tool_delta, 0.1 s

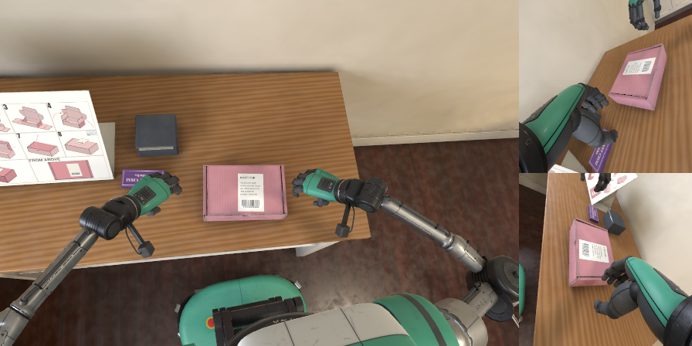R 254 948 255, 0 100 1, -87 0 49, 42, tips 15 19 125, 21 75 125, 4 75 126, -13 76 122, -28 78 109. L -124 931 232, 12 98 14, -65 18 -74, 51, tips 14 -14 124, 21 -80 125, 4 -80 125, -12 -81 122, -28 -83 109. Base. Camera 1105, 12 94 32, 99 -13 0

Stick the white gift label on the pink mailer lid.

R480465488501501513509t500495500i500505500m500505500r500505500l500505500 L500500500500500500499t500500500i500500500m500500500r500500500l500500500 B500500500
